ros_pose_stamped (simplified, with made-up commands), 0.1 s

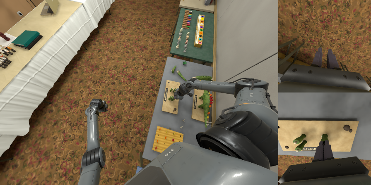R 246 -504 97, 1 0 -100, -80 60 -1, 6. L 531 133 108, 1 -1 -100, 86 -50 1, 20. Base. Camera 206 -31 995, 30 -20 -93, -56 -83 0
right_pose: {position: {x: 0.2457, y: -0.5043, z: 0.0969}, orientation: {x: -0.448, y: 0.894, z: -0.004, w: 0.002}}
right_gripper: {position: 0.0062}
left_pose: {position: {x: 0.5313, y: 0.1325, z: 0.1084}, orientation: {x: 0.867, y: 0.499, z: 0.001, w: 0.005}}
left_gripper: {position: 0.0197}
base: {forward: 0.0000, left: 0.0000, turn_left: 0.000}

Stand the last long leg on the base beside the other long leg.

right_gripper: {position: 0.0202}
left_pose: {position: {x: 0.5309, y: 0.1331, z: 0.1084}, orientation: {x: 0.867, y: 0.499, z: 0.001, w: 0.004}}
base: {forward: 0.0000, left: -0.0003, turn_left: 0.000}
